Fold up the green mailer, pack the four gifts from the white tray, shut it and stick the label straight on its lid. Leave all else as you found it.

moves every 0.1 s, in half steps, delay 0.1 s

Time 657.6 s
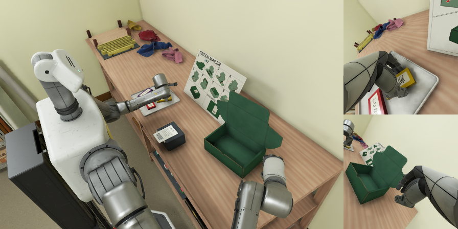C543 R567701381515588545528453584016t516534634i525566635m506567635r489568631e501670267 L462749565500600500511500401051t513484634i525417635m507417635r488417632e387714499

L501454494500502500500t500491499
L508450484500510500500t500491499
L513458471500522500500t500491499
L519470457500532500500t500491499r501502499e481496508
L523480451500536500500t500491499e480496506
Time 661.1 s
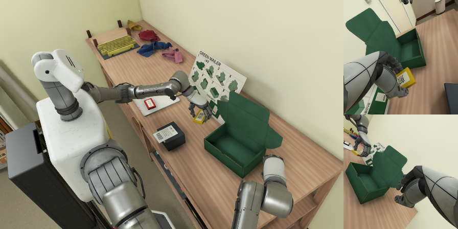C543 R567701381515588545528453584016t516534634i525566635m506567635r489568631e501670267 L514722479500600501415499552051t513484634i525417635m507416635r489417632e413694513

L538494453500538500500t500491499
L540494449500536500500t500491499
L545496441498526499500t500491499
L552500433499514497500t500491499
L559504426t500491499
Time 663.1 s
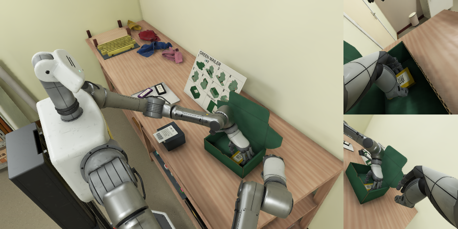C543 R567701380515588545528453584016t516534634i525566635m506567635r489568631e501670267 L553749431500600500434500575051t513484634i525417635m507416635r488417632e455695476

Lt499491499
Lt499491499
Lt499493500i500503500
Lt500498500i500501500m500501500r500501500
Lt500501500i500499500m500499500r500499500
hold
Li500499500m500499500r500498500
Lt500501500i500499500m500499500
Lt500503500i500497500m500497500r500497500
Lt499505500i500494500m500494500r500493500
Lt500503500
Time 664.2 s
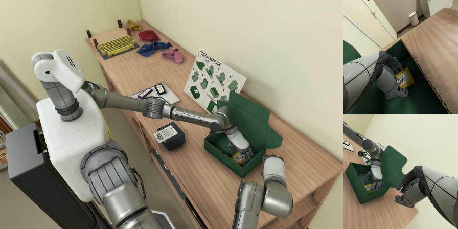C543 R567701381515588545528453584016t516534634i525566635m506567635r489568631e501670267 L553749431500600500434500575057t512487634i525414635m507414635r488414632e455695476

Lt500501500r501496500
L497492501
L497468501
L497440501
L497418501
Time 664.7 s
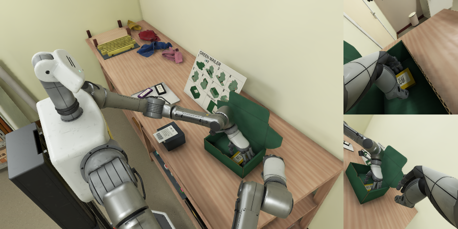C543 R567701380515588545528453584016t516534634i525566635m506567635r489568631e501670267 L553745431500600500434500575063t512489634i525410635m507409635r489409632e455693478

L495410504
L485418514
L473432530t500501500i500498500m500499500r500499500
L455454552m500498500
L441474567m500499500
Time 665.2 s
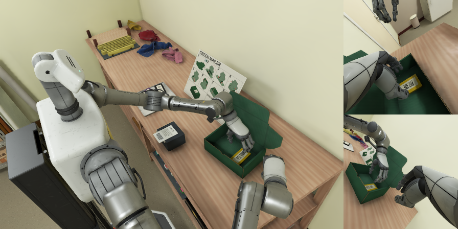C543 R567701380515588545528453584016t516534634i525566635m506567635r489568631e501670267 L550725435500600501434500575064t512489634i525409635m507409635r489408632e453689488

L432486578t500502500i500498500m500498500r500498500
L429490579
L428492580t500503500i500497500m500497500r500497500
L428492580t500502500i500499500m500499500r500499500
L427494582t500503500i500497500m499497500r500497500
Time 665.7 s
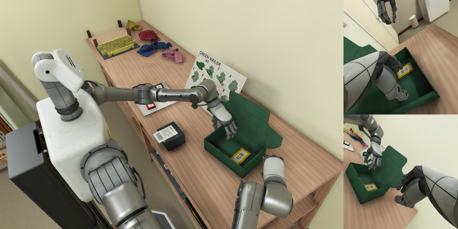C543 R567701381515588545528453584016t516534634i525566635m506567635r489568631e501670267 L532722455501600500434500575070t512492634i525406635m507406635r489405632e435691504

L427494582499498502500
L427496582499488502500
L428500580499476502500m500499500
L426502579499470502500e410512530
L426502579500470500500e408510524
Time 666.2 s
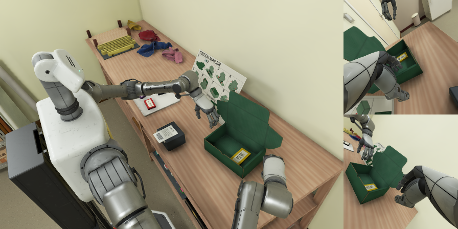C543 R567701381515588545528453584016t516534634i525566635m506567635r489568631e501670267 L514721476501600500426501567074t511494634i525404635m506404635r489403632e412692516

L426504579502470501500e408506521
L428504580501468503500
L428502580501468503500
L427502578500470500500
L427504575500470500500
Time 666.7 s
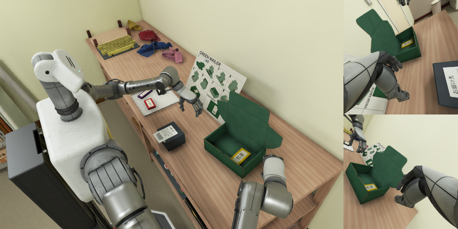C543 R567701381515588545528453584016t516534634i525566635m506567635r489568631e501670267 L496722496500600500410500544074t511494634i525403635m506404635r489403632e387692521

L425506574500468500500
L423506573502468501500
L422508572502470501500e415490491
L421510569500470500500e417490487
L421510569500470500500e420488485
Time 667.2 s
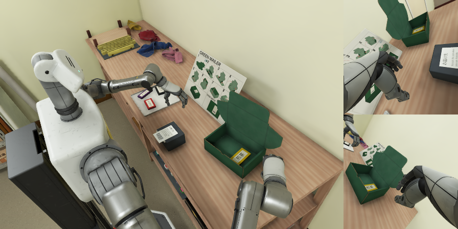C543 R567701381515588545528453584016t516534634i525566635m506567635r489568631e501670267 L476723516500600500401500517074t511494634i525403635m506404635r489403632e363689519

L421510569502470501500e425486485
L421510569502470501500e430486481
L420510571501470503500e433486479
L421508569500468500500
L421510569502468501500
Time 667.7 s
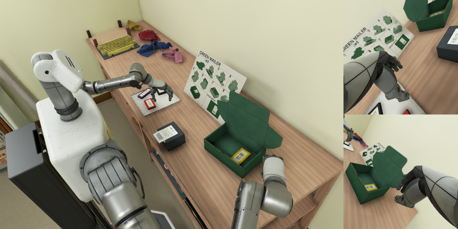C543 R567701381515588545528453584016t516534634i525566635m506567635r489568631e501670267 L456726534500600500401500489074t511494634i525403635m506404635r489403632e343685514

L422510567502470501500
L426508565502472501500
L433508558500474500500
L454506538499482502500
L477502519501490503500
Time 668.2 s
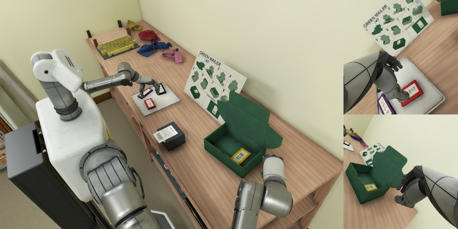C543 R567701381515588545528453584016t516534634i525566635m506567635r489568631e501670267 L437729551501600499407500464074t511494634i525403635m506404635r489403632e332682508

L493498508
L497498501
hold
hold
hold
hold
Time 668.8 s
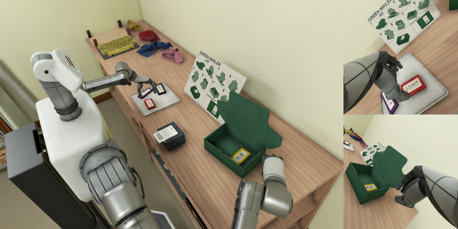C543 R567701381515588545528453584016t516534634i525566635m506567635r489568631e501670267 L435729553499600500408499462074t511494634i525403635m506404635r489403632e332682508

hold
L501498498
hold
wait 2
L497524501501502498500t500499500i499501500m500501500r500501500
L498548503501504498500i499502500
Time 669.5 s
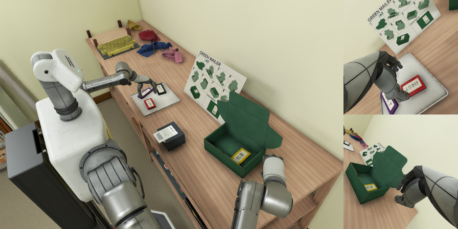C543 R567701381515588545528453584016t516534634i525566635m506567635r489568631e501670267 L435731553500600500407500462074t511494634i525404635m506404635r489403632e332683508

L498556503500506500500t500496500i500503500
L498552503t500499500i500501500m500501500
L499546502500502500500
L498542499
L498536499
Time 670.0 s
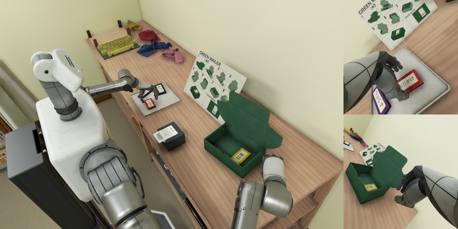C543 R567701381515588545528453584016t516534634i525566635m506567635r489568631e501670267 L436744554500600500406500465071t512492634i525405635m506405635r489404632e334689505

L498534499
L498520499
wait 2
Lt500499500i500502500m500502500r500501500
Lt501496500i500506500m500505500r500505500
Lt501492500i500509500m500508500r500508500
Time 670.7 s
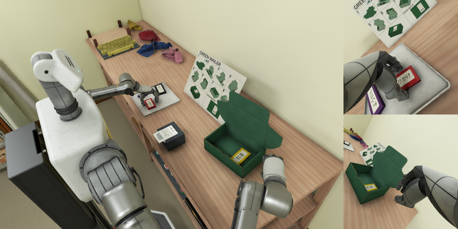C543 R567701381515588545528453584016t516534634i525566635m506567635r489568631e501670267 L435749554500600500406500465070t512492634i525406635m506406635r489404632e335691504

Lt502490500i500511500m500510500r500510500
Lt502489500i500511500m500511500r500511500
Lt502490500i500511500m500512500r500511500
Lt500499500i500501500m500499500r500506500
Lt500494499i500501499m500498499r500501499
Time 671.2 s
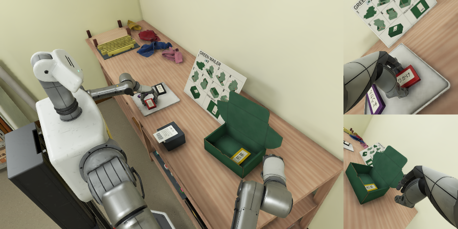C543 R567701381515588545528453584016t516534634i525566635m506567635r489568631e501670267 L435749554500600500406500465051t513485634i525418636m506419636r489419632e335691504

Lt501490499i499502499r500501499
Lt501490499m500501500
Lt501490499i500506500m500503500r500501500
Lt500491499
Lt500491499
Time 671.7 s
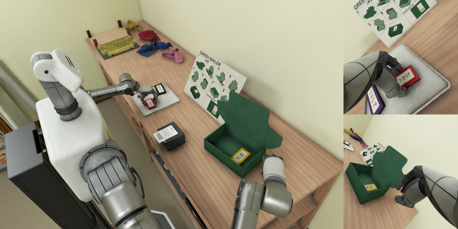C543 R567701381515588545528453584016t516534634i525566635m506567635r489568631e501670267 L435749554500600500406500465051t513484634i525417635m506416635r489417631e335691504

L498494499t500491499
L502474497t500491499
L508452491500502500500
L523446477500510500500
L541454459500518500500e518492520
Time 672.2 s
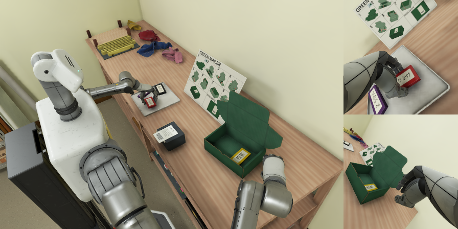C543 R567701381515588545528453584016t516534634i525566635m506567635r489568631e501670267 L437743552500600500406500466051t513484634i525417636m506417635r489417632e335688506

L559464445500524500500
L572472434500528500500
L578474428498530499500
L577474427498530499500
L574474428498530499500
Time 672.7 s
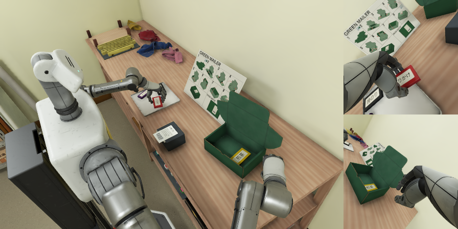C543 R567701381515588545528453584016t516534634i525566635m506567635r489568631e501670267 L454735537499600500401499489051t513484634i525417636m506417635r489417632e346688513

L577474427498530499500
L577474427498530499500
L577474427501530498500
L577476427499530497500
L576476429498530499500e592514511
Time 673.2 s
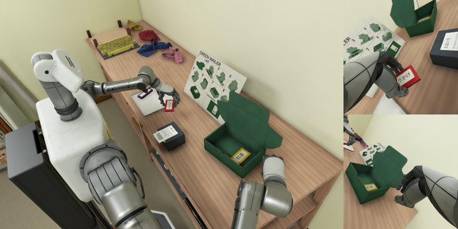C543 R567701381515588545528453584016t516534634i525566635m506567635r489568631e501670267 L474729518500600501401499516051t513484634i525417636m506417635r489417632e366690519

L574476428498530499500
L575478426500530500500
L573484425500530500500
L573488422498530499500
L571490421499530497500
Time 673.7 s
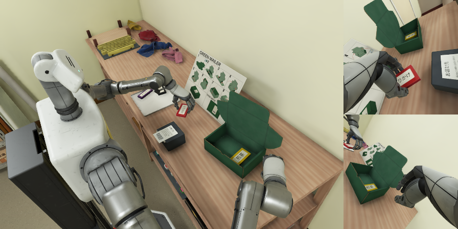C543 R567701381515588545528453584016t516534634i525566635m506567635r489568631e501670267 L495724498499600501410499543051t513484634i525417636m506417635r489417632e391692520

L569488420499532497500
L569488420498532499500
L571490421498530499500
L571492421500530500500
L571494421501528498500e601494460
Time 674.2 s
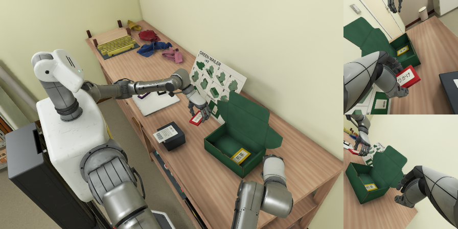C543 R567701381515588545528453584016t516534634i525566635m506567635r489568631e501670267 L514722478499600500425499566051t513484634i525417636m506417635r489417632e417691515

L573496422499520497500e594498452
L573502425499510497500
L572508427
L570514430
L558528442
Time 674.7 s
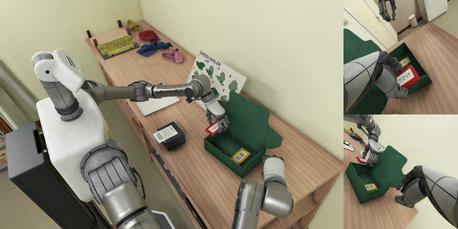C543 R567701380515588545528453584016t516534634i525566635m506567635r489568631e501670267 L534723457499600500434499575051t513484634i525417636m506417635r489417632e439690501

L544544459
L522564478
L507576492
L498576499
L496566502
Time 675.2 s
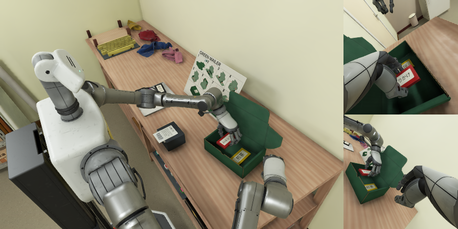C543 R567701381515588545528453584016t516534634i525566635m506567635r489568631e501670267 L542738449500600500434499575051t513484634i525417636m506417635r489417632e444695492

L497552501
L497540501
L496522502500500500500t501491499i498506499
hold
hold
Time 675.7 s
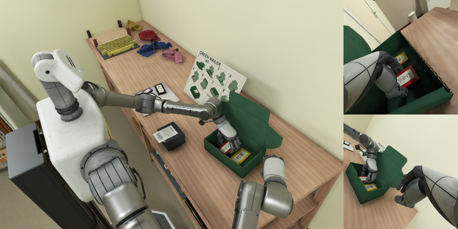C543 R567701380515588545528453584016t516534634i525566635m506567635r489568631e501670267 L542749449500600500434500575051t513484634i524417636m506417635r489417632e443698490

hold
hold
hold
L496498502
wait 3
Lt500495500i500503500m500501500r500501500
Lt500501500i500501500m500501500r500501500
Li500499500m500499500r500499500
hold
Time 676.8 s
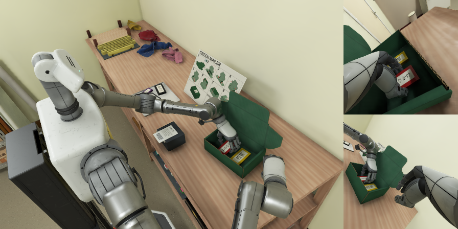C543 R567701380515588545528453584016t516534634i525566635m506567635r489568631e501670267 L542749450500600500434500575054t513486634i524416636m506416635r489417632e442698490

Lt500500499i500498500m500498500r500498500
Lt500501500m500498500r500498500
Lt499505500i500495500m500495500r500494500
Lt499504500i500495500m500495500r500493500
Lt500502500r500495500
Lt500499500
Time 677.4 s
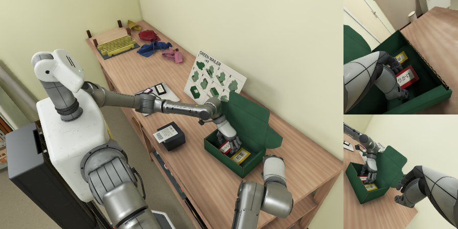C543 R567701380515588545528453584016t516534634i525566635m506567635r489568631e501670267 L542749450500600500434500575063t512490634i524411636m506410635r488410632e442698490

L497482501
L497452501
L497424501
L496410502
L488410509t500501500i501498500m500499500r500499500
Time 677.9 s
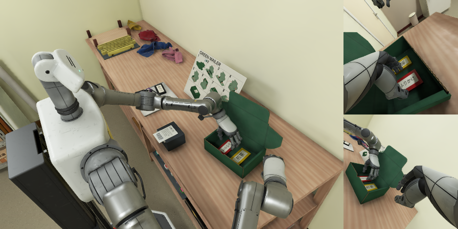C543 R567701381515588545528453584016t516534634i525566635m506567635r489568631e501670267 L542736450500600500434500575062t512488634i524410636m506410635r488409632e444694494

L473422521
L453440539t500503500i500497500m500497500r500497500
L434462556i500497500m500497500r500497500
L422478567t500503500m500497500r500497500
L419486573t499504500i500497500m500496500r500496500
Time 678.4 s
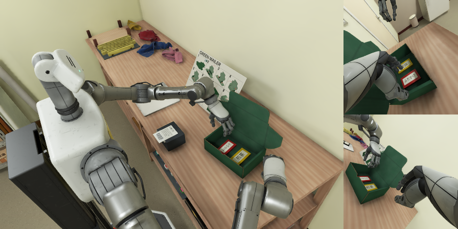C543 R567701381515588545528453584016t516534634i525566635m506567635r489568631e501670267 L530722461501600501434500575068t512491634i525406636m506407635r488406632e433691506

L420492578499494502500
L423496582499482502500
L426500584499474502500
L428502585499472502500
L429502588500474500500
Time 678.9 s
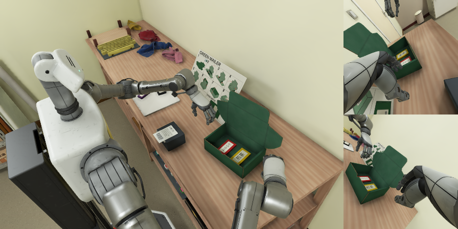C543 R567701381515588545528453584016t516534634i525566635m506567635r489568631e501670267 L511721482500600500423500564074t511494634i525404636m506404635r488403632e409691517

L430502589500474500500e412500522
L431502587501472503500
L431504584501472503500
L431502587500472500500
L433504588500474500500
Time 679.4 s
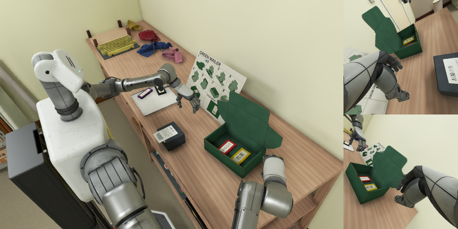C543 R567701381515588545528453584016t516534634i525566635m506567635r489568631e501670267 L493722504500600500409500543074t511494634i525404636m506404635r488403632e385689522

L438504591500474500500
L445506595502474501500
L449508596502472501500
L453508598502472501500e457490498
L453508598500474500500
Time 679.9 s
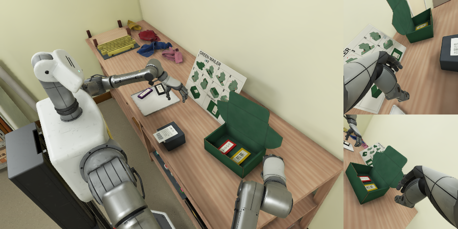C543 R567701381515588545528453584016t516534634i525566635m506567635r489568631e501670267 L479724529500600500402500519074t511494634i525404636m506404635r488403632e369685523

L453508598500474500500
L453508598502474501500
L453508598502474501500
L453506598502474501500
L451508597502474501500
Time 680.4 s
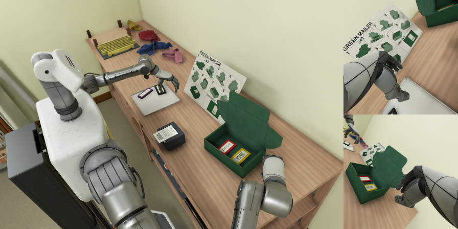C543 R567701381515588545528453584016t516534634i525566635m506567635r489568631e501670267 L467726555500600499400500496074t511494634i525404636m506404635r488403632e361681523

L453508598502474501500
L453508598503472499500
L456508593503474499500
L457506586502476501500
L467504566500482500500
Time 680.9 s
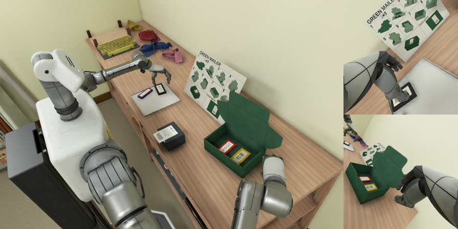C543 R567701381515588545528453584016t516534634i525566635m506567635r489568631e501670267 L455729581500600500404500473074t511494634i525404636m506404635r488403632e359678524

L481502540502488501500
L492500516
L498498503503498499500
hold
L498498496500500500500
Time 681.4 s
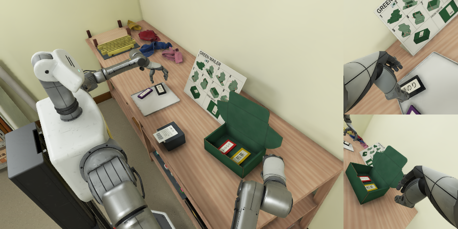C543 R567701381515588545528453584016t516534634i525566635m506567635r489568631e501670267 L452729586500600500406500467074t511494634i525404636m506404635r488403632e360678524

hold
hold
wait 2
L500498496
hold
hold
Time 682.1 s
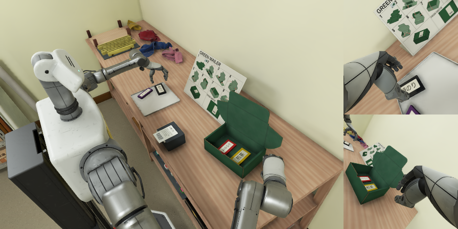C543 R567701381515588545528453584016t516534634i525566635m506567635r489568631e501670267 L452729586500600500406500467074t511494634i525404636m506404635r488403632e360678524

hold
L500522500500502500500t500499500m500501500r500501500
L499546502500504500500
L498556503500504500500t500497500
L498550503501504498500t500492500i500503500m500502500r500501500
L499546502t500499500i500499500m501500500
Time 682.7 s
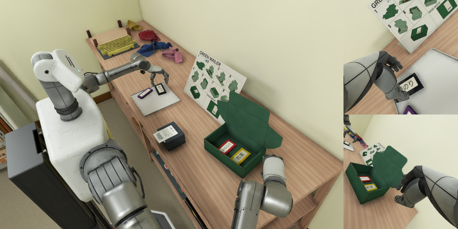C543 R567701381515588545528453584016t516534634i525566635m506567635r489568631e501670267 L452738587500600500405500470072t512493634i525404636m506405635r488404632e363682523

L498540499t500502500i500501500m500501500
L498536499
L498532499
L498520499
hold
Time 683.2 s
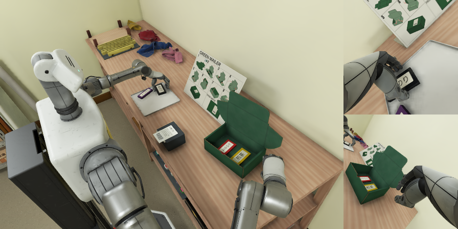C543 R567701381515588545528453584016t516534634i525566635m506567635r489568631e501670267 L452749587500600500404500470071t511493634i525406636m506406635r488404632e365686521

hold
Lt500499500m500502500r500502500
Lt501495500i500504500m500505500r500505500
Lt501492500i500507500m500508500r500509500
Lt502489500i500510500m500510500r500510500
Lt502489500i500511500m500511500r500511500
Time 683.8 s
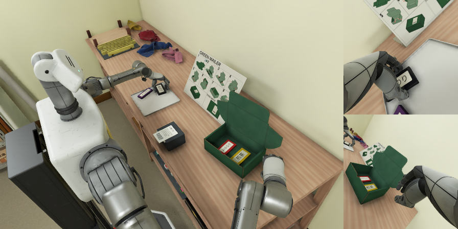C543 R567701381515588545528453584016t516534634i525566635m506567635r489568631e501670267 L452749587500600500405500470060t512488634i525411636m506412635r488411632e365687521

Lt501495500i500511500r500511500
Lt500497500i500500499m500500499r500501500
Lt500492499i500500499m500499499r500501499
Lt501489499i500500499r500499499
Lt501488499i500503500m500502500
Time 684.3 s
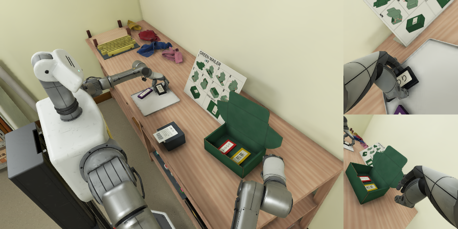C543 R567701381515588545528453584016t516534634i525566635m506567635r489568631e501670267 L452749587500600500405500470055t513486634i525414635m506415635r488417631e365686521

Lt501490499i499505500m500503500r500501500
Lt501491499m500504500r500501500
Lt501491499
L499494497t500491499
L501472494
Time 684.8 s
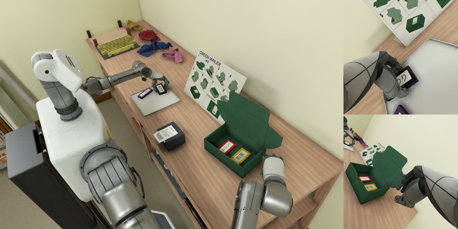C543 R567701381515588545528453584016t516534634i525566635m506567635r489568631e501670267 L452749587500600500405500470054t513485634i524414636m506415636r488416631e365686521

L503452488500502500500
L512448468500508500500
L523456446500514500500
L532466424499520502500
L540474410500524500500
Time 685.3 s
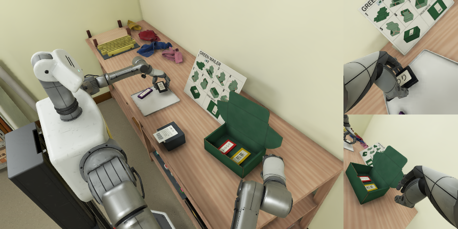C543 R567701381515588545528453584016t516534634i525566635m506567635r489568631e501670267 L457738577500600500402500479054t513485634i524414636m506415636r488416631e361683522

L542478404500526500500t500491499
L543478402498526499500t500491499
L543478402498526499500t500491499
L544478400498526499500t500491499m500503499
L544478400498526499500t500491499
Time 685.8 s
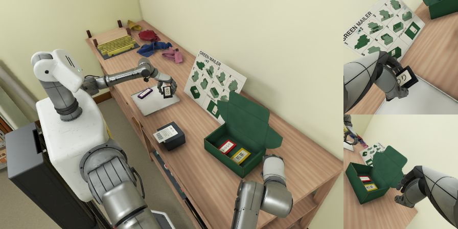C543 R567701381515588545528453584016t516534634i525566635m506567635r489568631e501670267 L469733551500600501400500502054t513485634i524414636m506415636r488416631e362684522

L543478402497526501500t500491499
L544478403497524501500t500491499
L544478403500524500500t500491499e542516500
L543478402500526500500t500491499e545518499
L543478402498526499500t500491499
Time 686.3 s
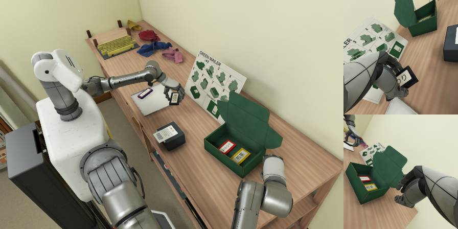C543 R567701381515588545528453584016t516534634i525566635m506567635r489568631e501670267 L480727526500600501403499524054t513485634i524415636m506415635r488416631e371687522

L546480404498526499500t500491499
L553482408498526499500t500491499
L560486412498526499500t500491499i500505499
L562490413498526499500t500491499
L563490414500526500500t500491499
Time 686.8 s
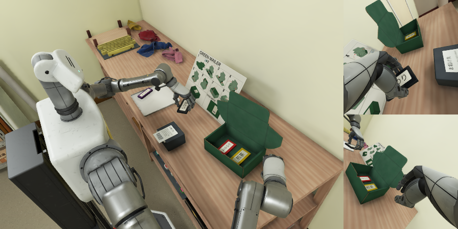C543 R567701381515588545528453584016t516534634i525566635m506567635r489568631e501670267 L495724502500600500411500546054t513485634i525415635m506415635r488416631e388690521

L565490415500526500500t500490499i500504500
L567490416498526499500t500490499
L567490416498526499500t500490499
L564490417498526499500t500491499
L564492417500526500500t500491499e594502463
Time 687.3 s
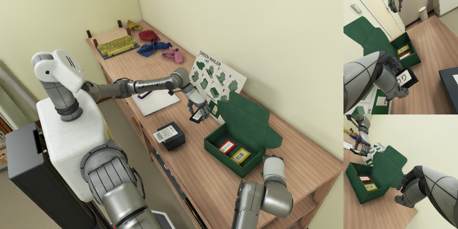C543 R567701381515588545528453584016t516534634i525566635m506567635r489568631e501670267 L513722480499600500425500566054t513485634i525414635m506415635r488416631e413691517

L564494417501522498500t500491499
L567496416499518497500t500491499
L564500417t500491499
L564502417t500491499
L564504417t500491499
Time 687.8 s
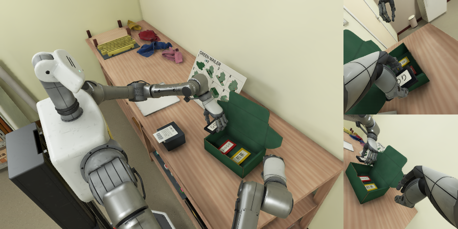C543 R567701380515588545528453584016t516534634i525566635m506567635r489568631e501670267 L531722458499600500434499575054t513485634i525414635m506415635r488416631e435691504

L566506418t500491499
L564506417t500491499
L563508419t500491499
L556516426t500491499
L549526438t500491499
